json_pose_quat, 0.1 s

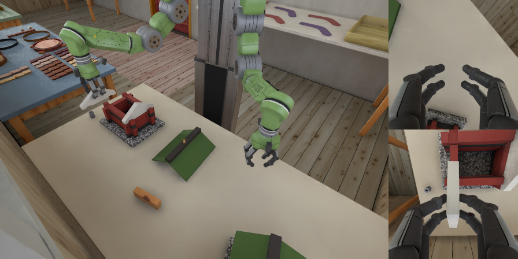R 451 -336 199, 0 0 -100, 16 99 0, 16, tips 18 -16 146, 18 16 146, -18 15 146, -18 -17 146. L 361 397 112, 0 0 -100, -49 87 0, 33, tips 19 25 146, 18 -24 147, -18 -25 147, -18 25 146. Base. Camera 912 450 756, -61 -37 -70, -52 86 0
{"right": {"position": [0.451, -0.336, 0.199], "rotation": [0.002, 0.081, 0.997, 0.000], "gripper": 0.016, "thumb": [0.018, -0.016, 0.146], "index": [0.018, 0.016, 0.146], "middle": [-0.018, 0.015, 0.146], "ring": [-0.018, -0.017, 0.146]}, "left": {"position": [0.361, 0.397, 0.112], "rotation": [0.002, -0.256, 0.967, 0.000], "gripper": 0.033, "thumb": [0.019, 0.025, 0.146], "index": [0.018, -0.024, 0.147], "middle": [-0.018, -0.025, 0.147], "ring": [-0.018, 0.025, 0.146]}, "base": [0.000, 0.000, 0.000]}

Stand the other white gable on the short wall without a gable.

{"right": {"position": [0.452, -0.335, 0.200], "rotation": [0.002, 0.080, 0.997, -0.001], "gripper": 0.001, "thumb": [0.018, -0.004, 0.141], "index": [0.018, 0.000, 0.140], "middle": [-0.018, -0.003, 0.139], "ring": [-0.018, 0.001, 0.139]}, "left": {"position": [0.361, 0.398, 0.112], "middle": [-0.018, -0.025, 0.146], "ring": [-0.018, 0.024, 0.146]}, "base": [-0.048, 0.008, 0.002]}
